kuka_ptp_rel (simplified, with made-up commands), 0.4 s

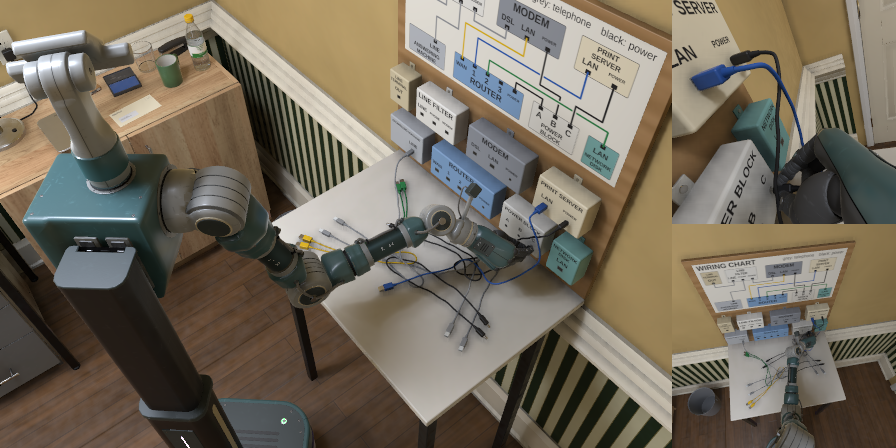R joints 9 15 62 82 -47 -50 120, 264 -759 119, 44 -73 -53, -85 -52 1, 0, tips 8 42 122, 16 60 127, 7 45 63, -10 43 56, -22 42 51. Torso joints 864. Base. Camera -626 -486 1248, 64 11 -76, 8 -99 -8

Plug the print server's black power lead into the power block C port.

PTP_REL {A1 0.31, A2 0.30, A3 -0.11, A4 -0.55, A5 -0.23, A6 0.06, A7 0.16}
